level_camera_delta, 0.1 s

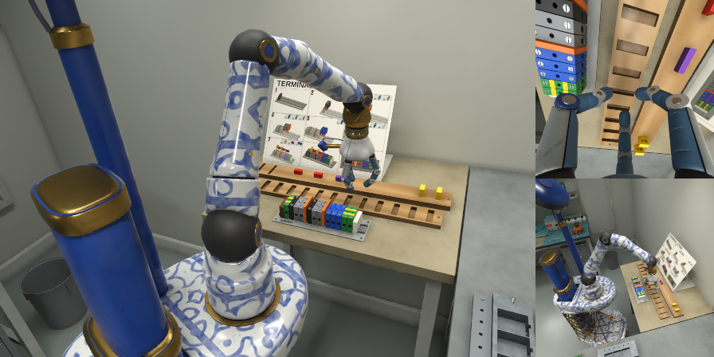R 196 594 935, 3 100 3, 70 -4 72, 38, tips 0 -28 146, 22 13 145, -23 13 145. Base. Camera 675, -5 51 86, 100 9 0

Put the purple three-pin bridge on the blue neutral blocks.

R494503553499511501496t500504500i496497499m503498500 B500500500
